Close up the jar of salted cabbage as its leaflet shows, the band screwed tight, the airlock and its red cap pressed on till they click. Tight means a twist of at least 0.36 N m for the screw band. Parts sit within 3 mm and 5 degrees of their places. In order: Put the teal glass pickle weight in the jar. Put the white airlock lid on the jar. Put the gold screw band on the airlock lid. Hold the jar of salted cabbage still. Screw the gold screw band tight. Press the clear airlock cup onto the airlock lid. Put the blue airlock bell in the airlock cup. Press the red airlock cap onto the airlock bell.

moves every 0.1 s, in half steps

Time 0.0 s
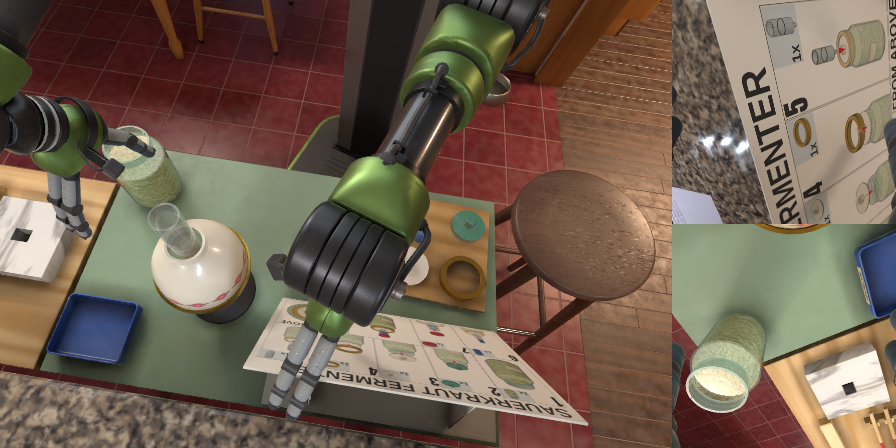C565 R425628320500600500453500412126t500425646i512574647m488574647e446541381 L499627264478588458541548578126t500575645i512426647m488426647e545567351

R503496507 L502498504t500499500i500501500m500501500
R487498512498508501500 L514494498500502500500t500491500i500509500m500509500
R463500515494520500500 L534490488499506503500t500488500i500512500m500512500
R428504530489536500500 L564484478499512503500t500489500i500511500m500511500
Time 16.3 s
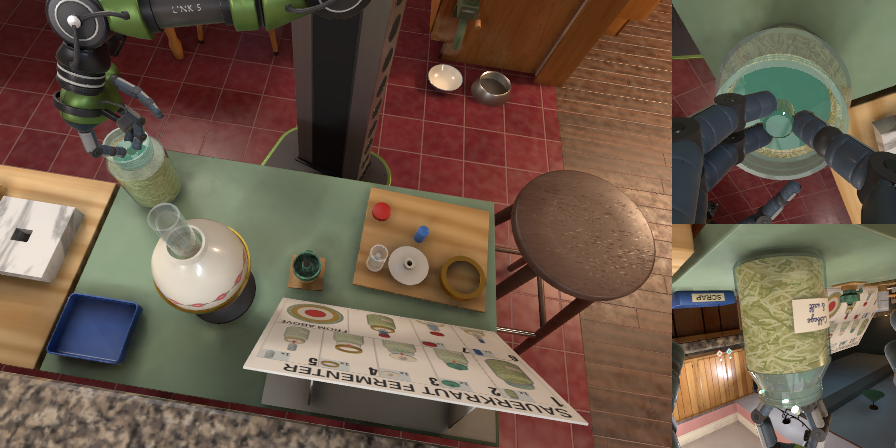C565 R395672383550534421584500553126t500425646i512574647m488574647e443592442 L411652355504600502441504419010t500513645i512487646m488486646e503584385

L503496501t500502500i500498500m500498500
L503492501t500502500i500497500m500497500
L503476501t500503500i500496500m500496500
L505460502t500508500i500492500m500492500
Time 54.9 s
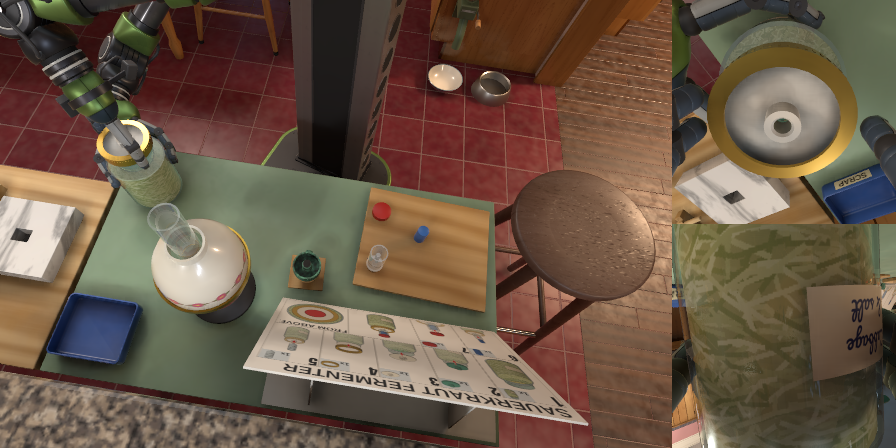C565 R411673357550534421584500554100t500442645i512559647m488559647e447592445 L411649356500600500578500437100t500559646i512442646m488442647e481571382

L504496500501416497500
L504496500502456499500
hold
hold
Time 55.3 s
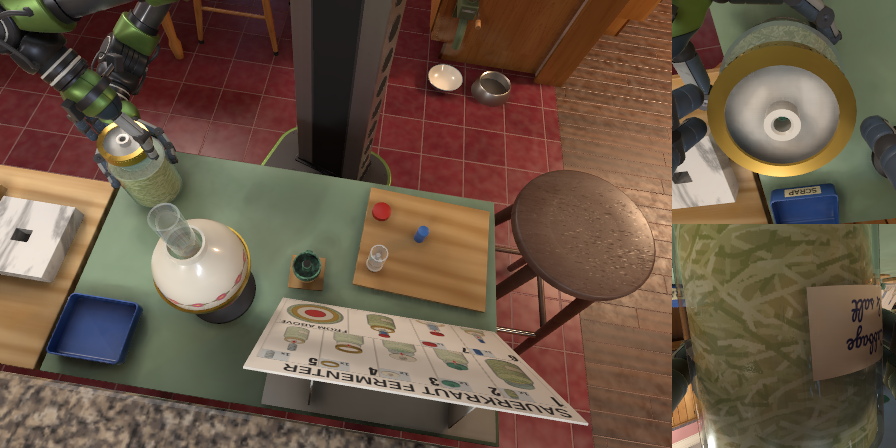C565 R411673357550534421584500554100t500441645i512559647m488559647e447592446 L411648355500600500592500461100t500559646i512442646m488442647e475565379

hold
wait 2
Lt500493500i500508500m500508500
Lt500489500i500512500m500512500
L503498501500502500500t500489500i500512500m500512500
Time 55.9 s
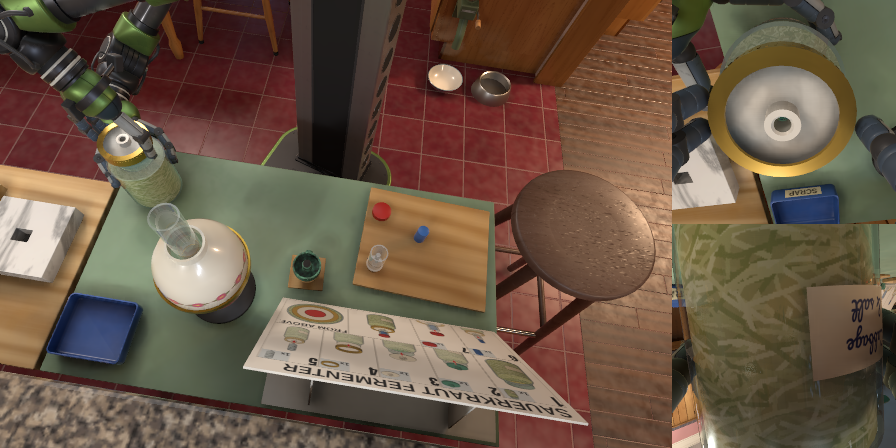C565 R411673357550534421584500554100t500442645i512559647m488559647e447592445 L411648355500600500592500461088t500554646i512448646m488448647e475565379

Lt500489500i500501500m500511500
L503498501500520500500t500495500i500505500m500505500
L503500501500558500500t500487500i500512500m500510500
L503502501498594501500t500480499i500519500m500517500
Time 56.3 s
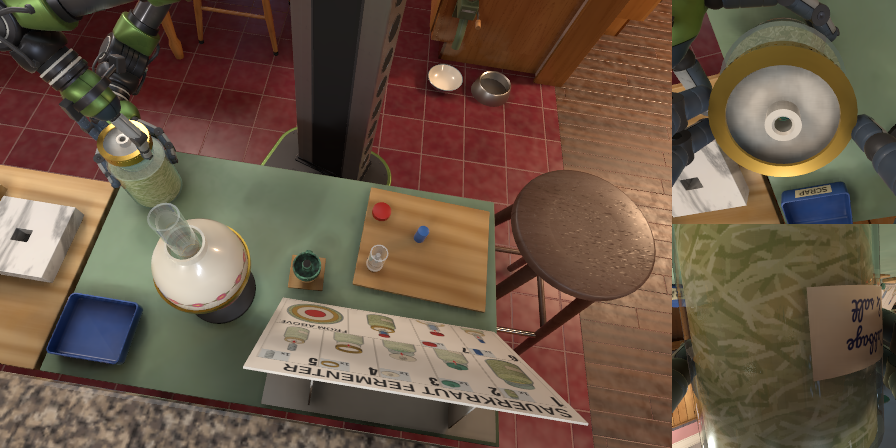C565 R411673357550534421584500554100t500442645i512559647m488559647e447592445 L411648355500600501586500449083t500551646i512450646m488450646e477566380

L503502501498612501500i500517500
L505502502498616501500t500478498i500519499m500518499
L505502502500618500500
L506502500498618501500
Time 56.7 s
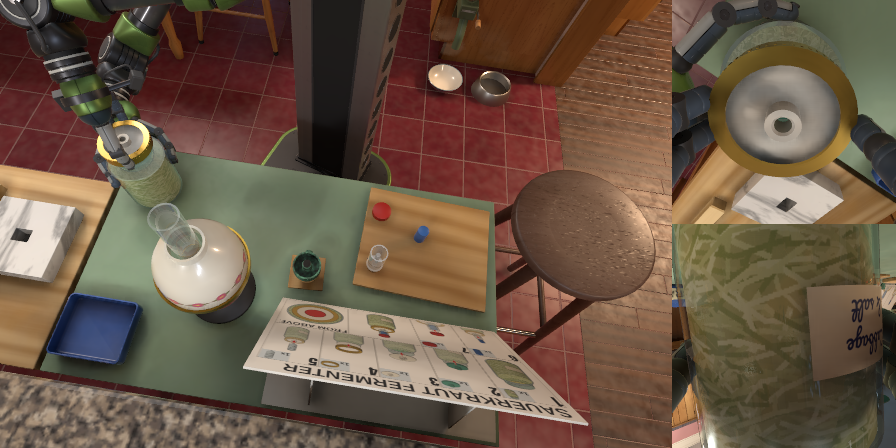C565 R411673357550534421584500554100t500442645i512559647m488559647e447592445 L411649356500600501532501405082t500550645i512450646m488451646e489576384

L506502500498618501500
L506502500498618501500
L508504499500618500500
L508502499501618502500
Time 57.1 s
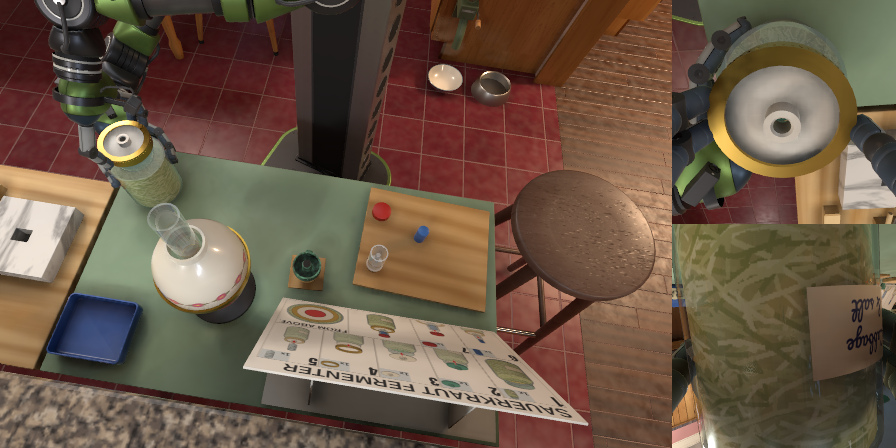C565 R411673357550534421584500554100t500442645i512559647m488559647e447592445 L410649356501600500460501408082t500549645i512450646m488451646e502584386

L508502499501618502500
L507504497499616503500
L507502495499584503500
L506502493499544503500
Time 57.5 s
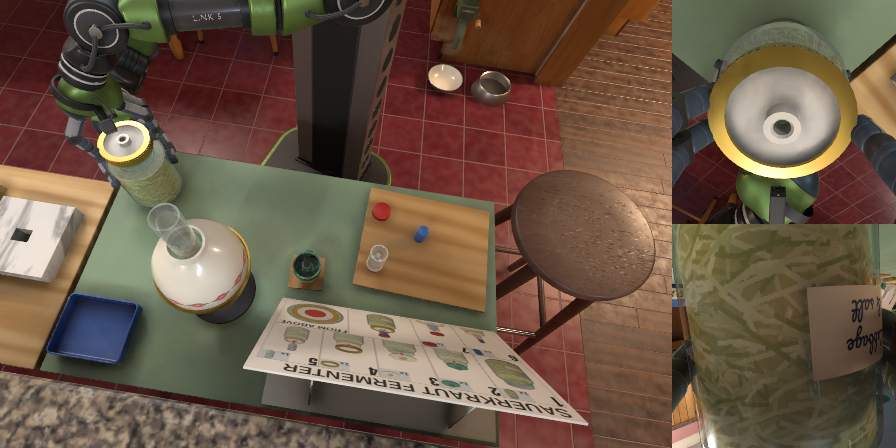C565 R411673357550534421585500553100t500441645i512559647m488559647e447592445 L411649356501600500411500454082t500550645i512450646m488451646e510587384

L504502494501516502500
L505502496
hold
L503498501
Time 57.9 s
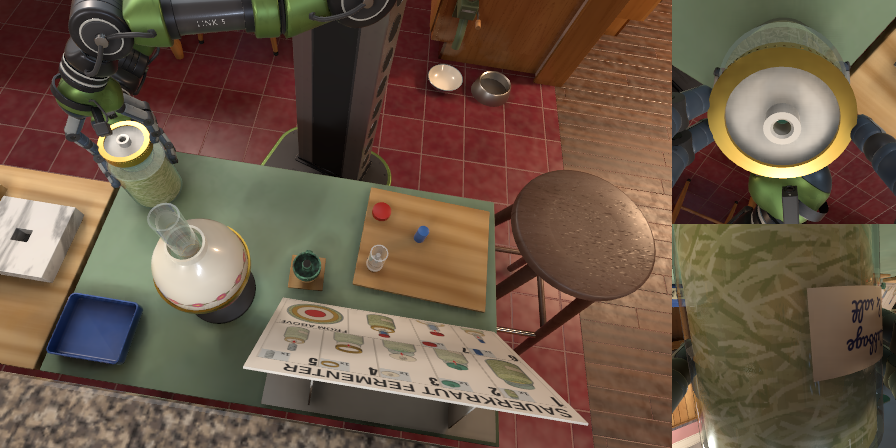C565 R411673357550534421585500553100t500442645i512559647m488559647e447592445 L411649356500600500408500460082t500550645i512450646m488451646e510587384

hold
hold
hold
L503498501500500500500
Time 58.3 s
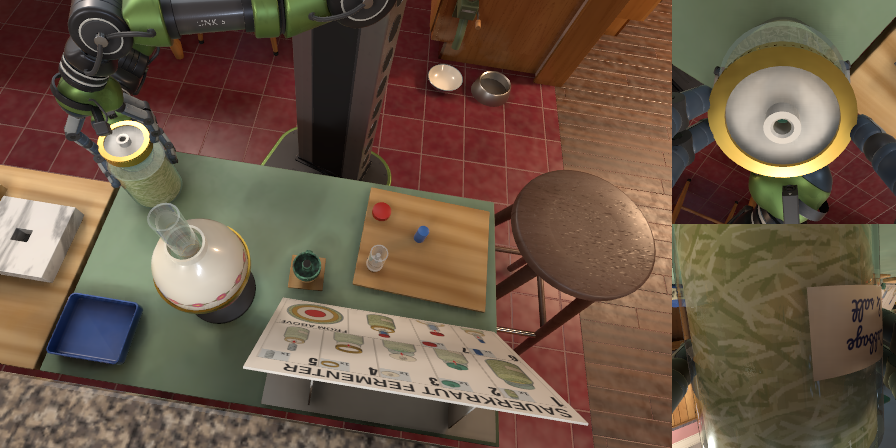C565 R411673357550534421585500553100t500442645i512559647m488559647e447592445 L411649357500600500408500461082t500550645i512450646m488451646e510587384

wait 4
L503498501500500500500
hold
hold
hold
L505500496501498502500t500486500i500512500m500512500
L506500493501496502500t500497500i500503500m500503500
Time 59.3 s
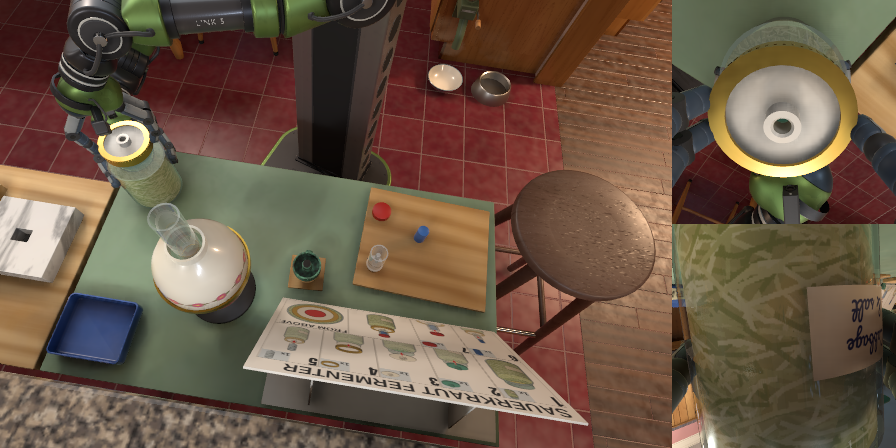C565 R411673357550534421585500553100t500442645i512559647m488559647e447592445 L411649357500600500408500461082t500550645i512450646m488451646e510587384

L506500493t500501500i500499500m500499500
L506500493498490501500t500502500i500498500m500498500
L505500496500458500500t500503500i500497500m500497500
L503500501500420500500t500506500i500495500m500496500
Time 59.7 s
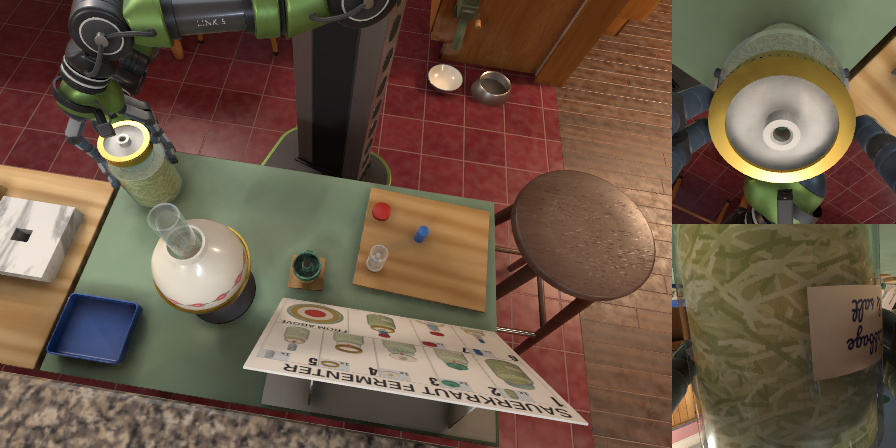C565 R411673357550534421585500553100t500442645i512559647m488559647e447592445 L411649355500600500412500452087t500552645i512448646m488448646e510587384

L501498502500392500500t500507500i500494500m500494500
L499498503498380501500
L498496501498376501500t500502500m500497500
L498496501497374499500
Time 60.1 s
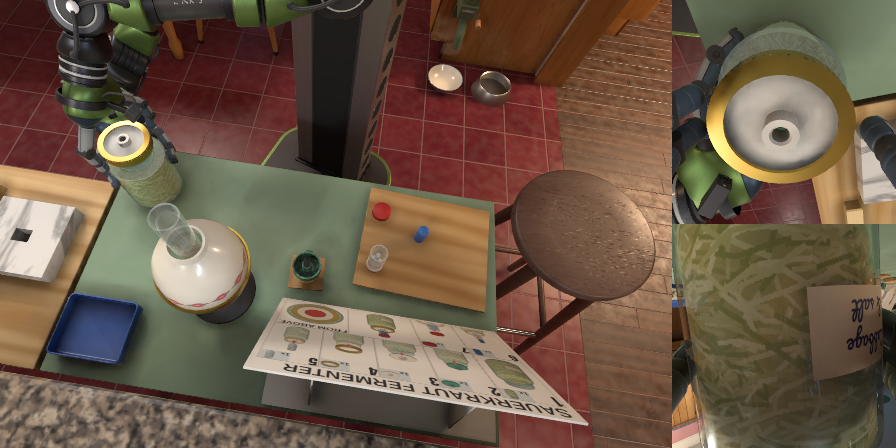C565 R411673357550534421585500553100t500442645i512559647m488559647e447592445 L411650355500600501464501407099t500559645i512443646m488442646e503584385

L501496502497374499500
L501498502499376498500
L501498502499376498500
L503496501499376498500
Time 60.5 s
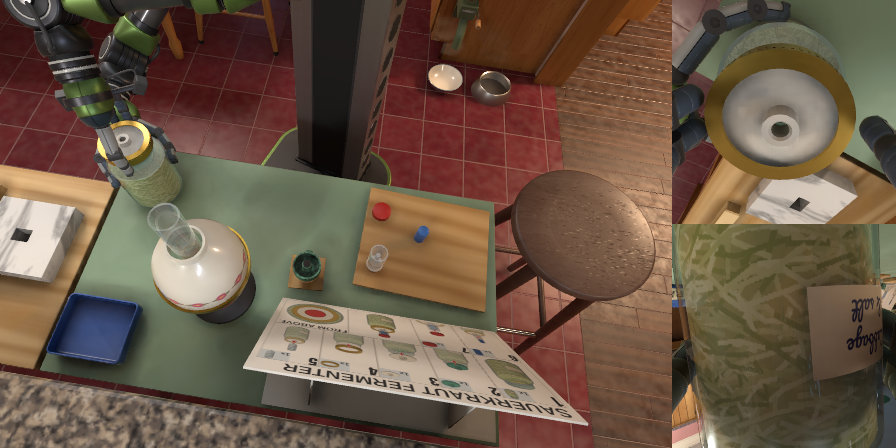C565 R411673357550534421585500553100t500442645i512559647m488559647e447592445 L411650356499600500541500409099t500559645i512443646m488442646e488576384

L503496501499376498500
L504496500501380497500
L504496500501414497500
hold
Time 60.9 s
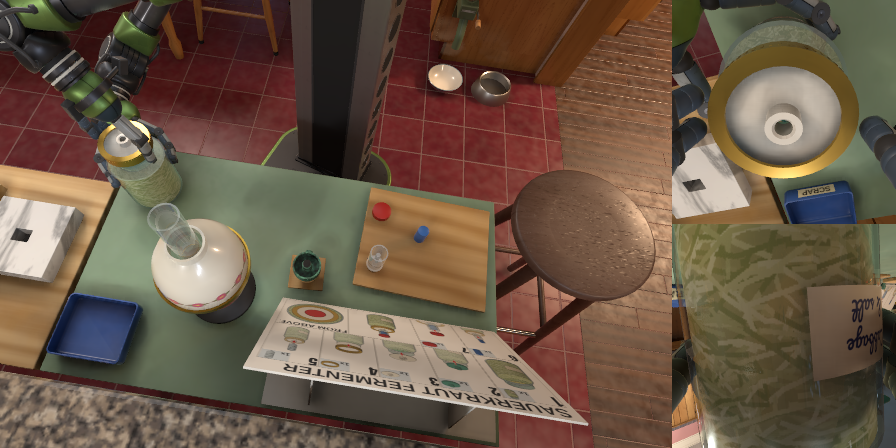C565 R411673357550534421585500553100t500442645i512559647m488559647e447592446 L411649355500600500590500457099t500559645i512443646m488442646e475565379

hold
hold
hold
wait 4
Lt500492500i500508500m500508500
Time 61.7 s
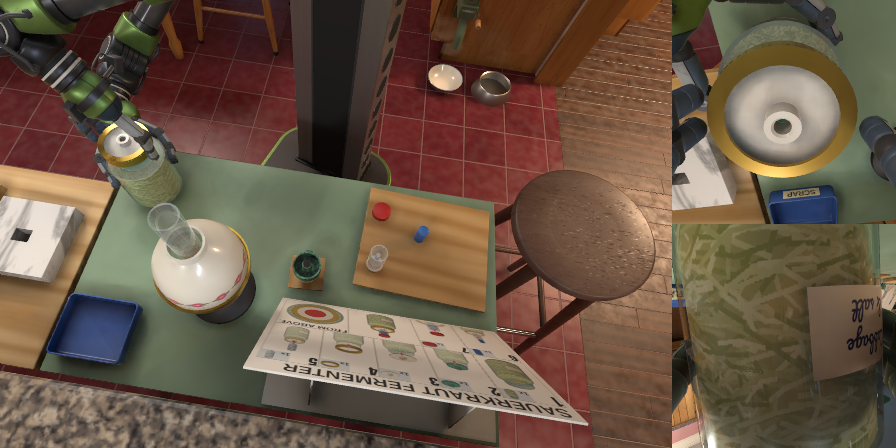C565 R411673357550534421585500553100t500442645i512559647m488559647e447592446 L411649355501600500593499462099t500559645i512443646m488442646e474564378

Lt500487500i500513500m500512500
Lt500487500i500513500m500512500
L503498503501502502500t500499500i500501500m500501500
L503498503501520502500t500494501i500506501m500504501
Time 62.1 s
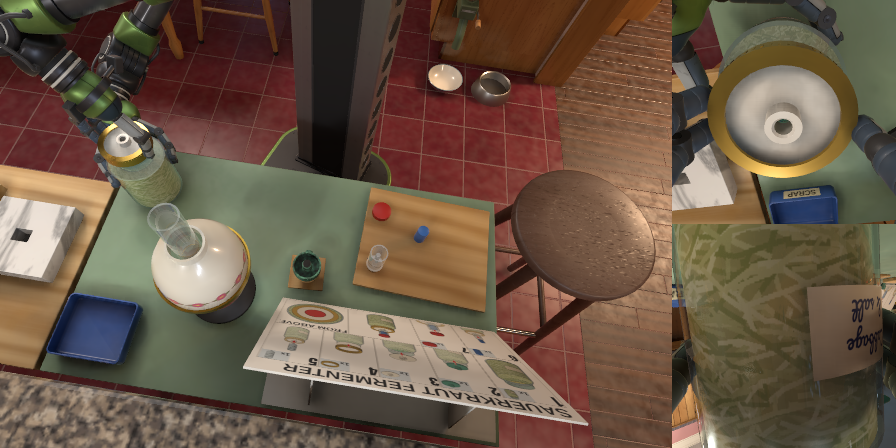C565 R411673357550534421585500553100t500442645i512559647m488559647e447592446 L411649355500600500592500462084t500551645i512449646m488450646e474564378

L503500503501558502500t500485500i500513501m500510501
L503502503500594500500t500479499i500518500m500516500
L505502502498612501500t500479498
L505502502498618501500t500478498i500519499m500516499
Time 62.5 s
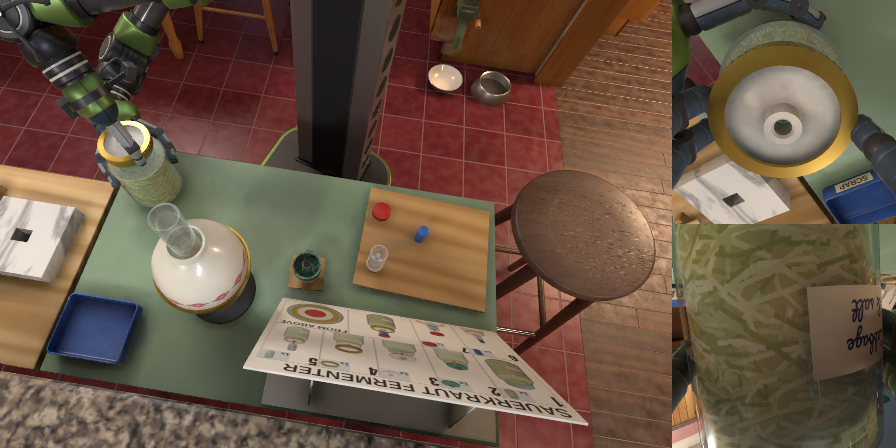C565 R411673357550534421585500553100t500442645i512559647m488559647e447592446 L411649356500600501565501424082t500549645i512450647m488451647e482571382

L505502502498618501500
L507502501498620501500
L507502501498620501500
L507502501498618501500
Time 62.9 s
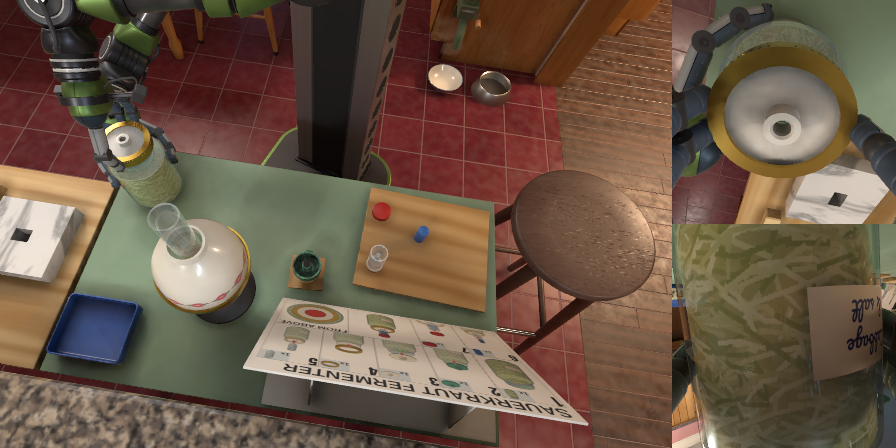C565 R411673357550534421585500553100t500442645i512559647m488559647e447592446 L410650356500600501497501400081t500549645i512449647m488451647e496581385

L508502499498618501500
L508502499498618501500
L508502499498618501500
L507504497498616501500
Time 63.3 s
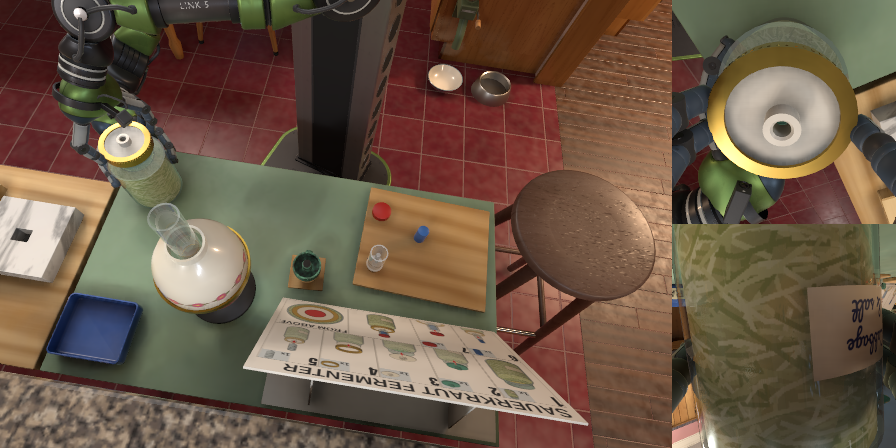C565 R411673357550534421585500553100t500442645i512559647m488559647e447592446 L411650356501600500430501428081t500549645i512450647m488451647e507586385

L507502495499586503500
hold
L507502495501516502500
hold
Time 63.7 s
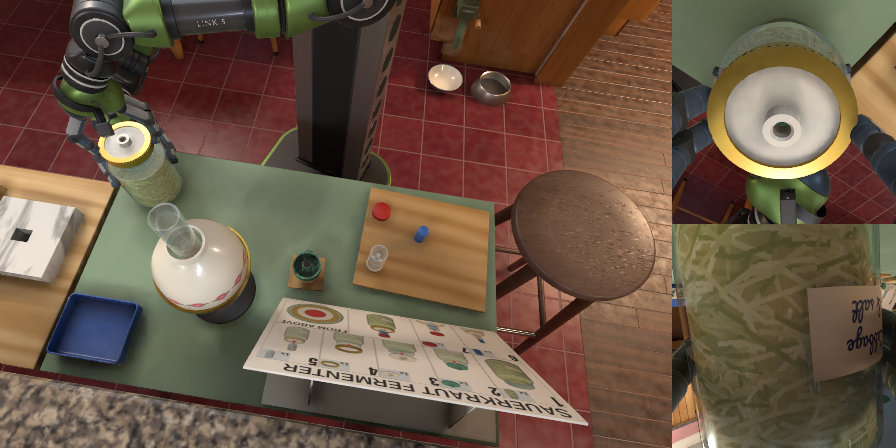C565 R411673357550534421585500553100t500442645i512559647m488559647e447592445 L411650356500600500409500459081t500549645i512450647m488451647e510587384

hold
Lt500482499i500516500m500514500
L507500495498498501500t500492500i500507500m500506500
Lt500501500i500499500m500499500
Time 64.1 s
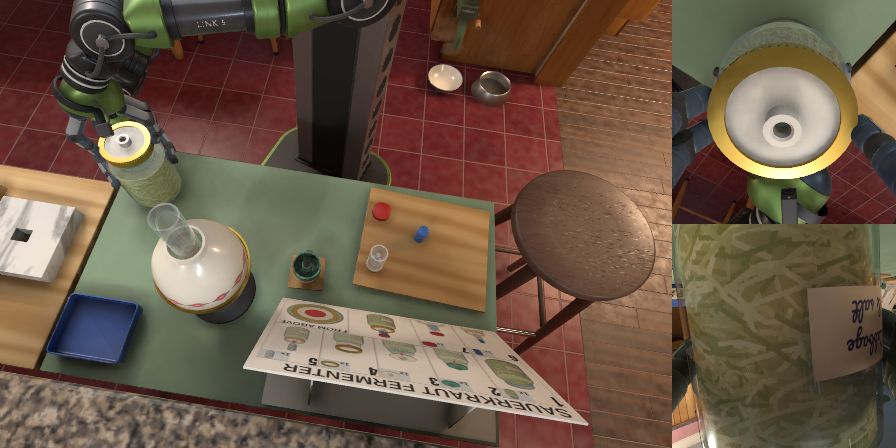C565 R411673357550534421585500553100t500442645i512559647m488559647e447592445 L411650356500600500409500459083t500550645i512449647m488451647e510587384

L507498495498490501500t500502500i500498500m500498500
L505498496500456500500t500503500i500497500m500497500
L504498500500418500500t500503500i500495500m500497500
L503500501500390500500t500507500i500494500m500493500
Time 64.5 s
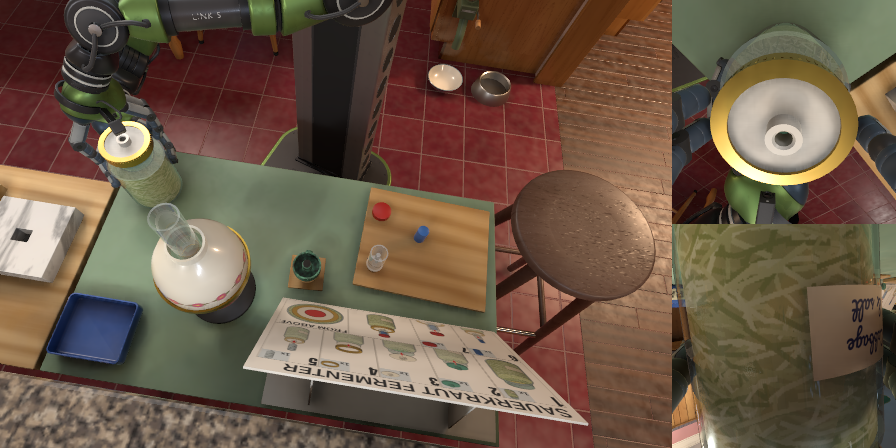C565 R411673357550534421585500553100t500442645i512559647m488559647e447592445 L412650356501600500426501433090t500554645i512446647m488447647e509586385

L499498503498378501500i500496500m500495500
L498498501498374501500t500504500
L498496501498374501500
L500496500498374501500
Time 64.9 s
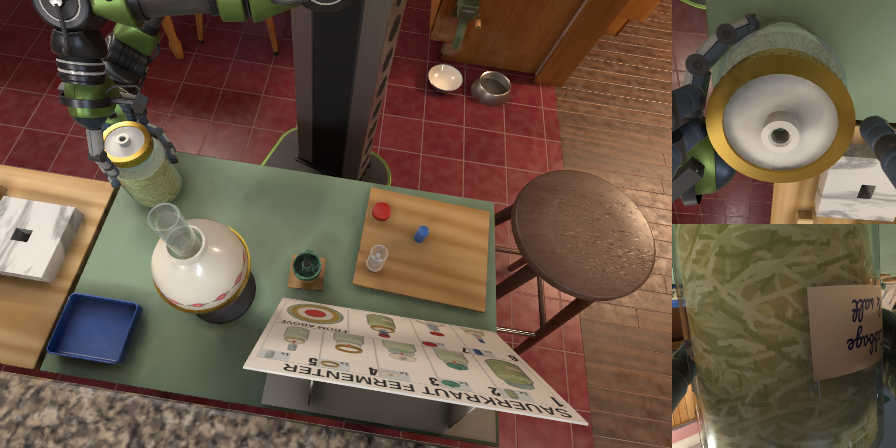C565 R411673357550534421585500553100t500442645i512559647m488559647e447592445 L411650356500600501495501400098t500559645i512443647m488443647e499582385

L500496500499374498500
L501496502499374498500
L503496501499374498500
L503498501499374498500
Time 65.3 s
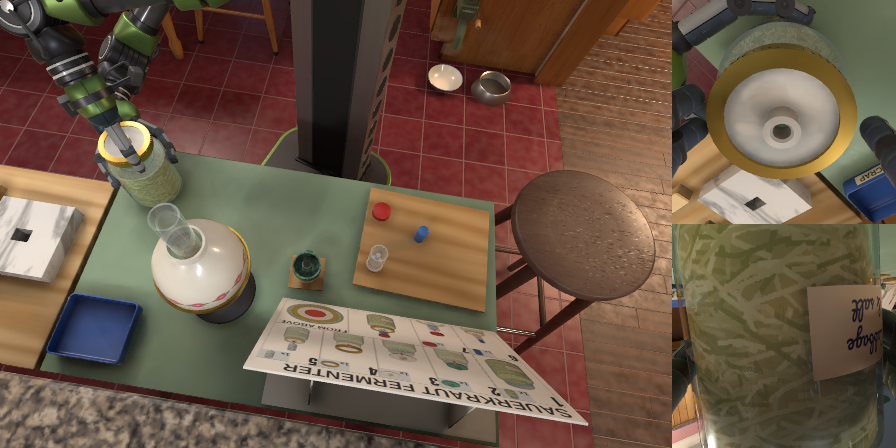C565 R411673357550534421585500553100t500442645i512559647m488559647e447592445 L411650356499600500567500426099t500559645i512443647m488443647e484573383

L504498500501380497500
L504496500501414497500
L504496500502456499500
hold
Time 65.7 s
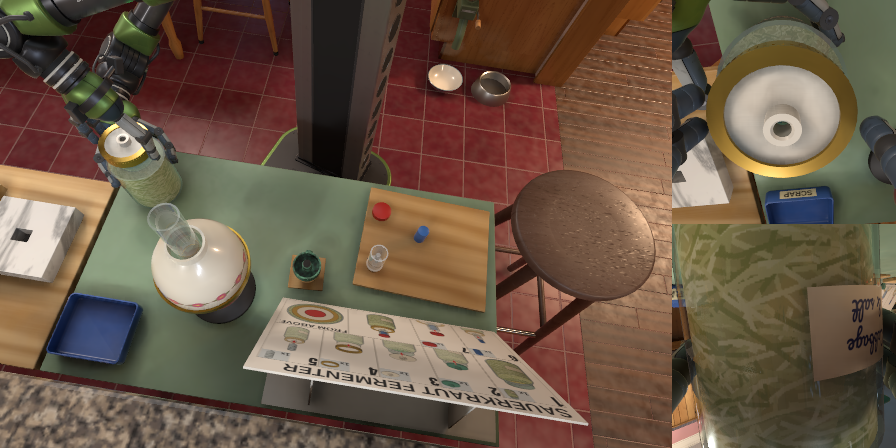C565 R411673357550534421585500553100t500442645i512559647m488559647e447592446 L411650355500600500594500465099t500559645i512443647m488443647e474563378

hold
hold
L503498501500500500500t500496500i500503500m500503500
Lt500488500i500511500m500511500
L503498501500502500500t500487500i500512500m500511500
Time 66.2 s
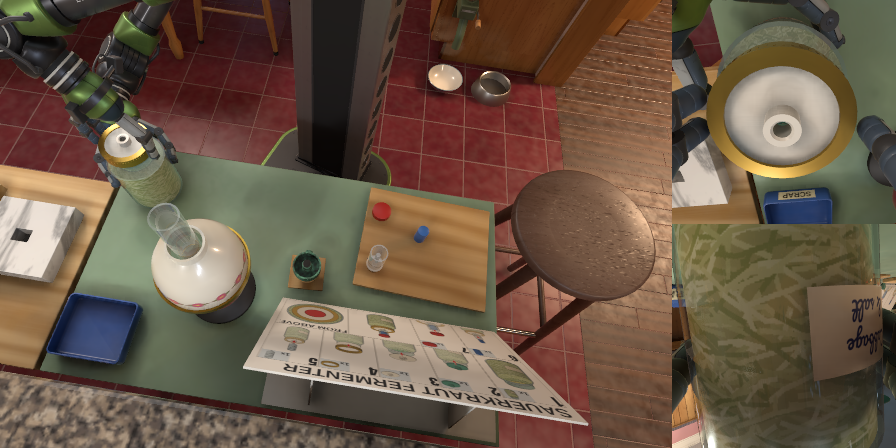C565 R411673357550534421585500553100t500442645i512559647m488559647e447592446 L411650356500600500594500466091t500555645i512446647m488446647e474563378

Lt500488500i500512500m500511500
L503498501500506500500t500497500i500502500m500502500
L503500501500538500500t500489500i500508500m500508500
L503500501500576500500t500481499i500514500m500514500
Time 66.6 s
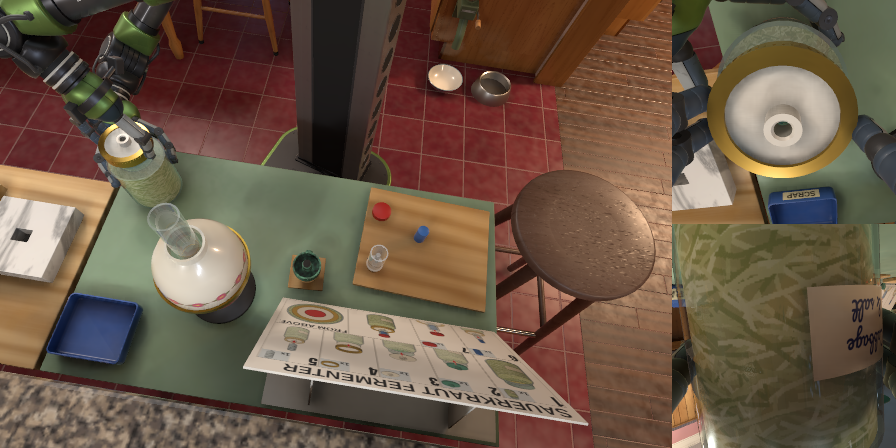C565 R411673357550534421585500553100t500442645i512559647m488559647e447592446 L411650355500600500591500459084t500550645i512449646m488450647e474564379

L503502503500604500500t500479499i500517500m500516500
L505502502500612500500t500477498i500519499m500518499
L505500502498616501500
L505500502498616501500
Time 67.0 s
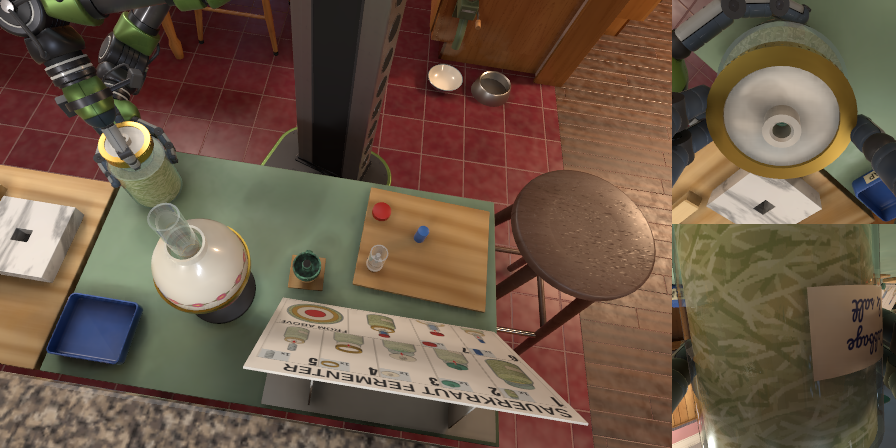C565 R411673357550534421585500553100t500442645i512559647m488559647e447592446 L411650356500600501547500411082t500549645i512450646m488450647e486574383

L507500501498616501500
L507500501500616500500
L509502501498600501500
L508502499498568501500
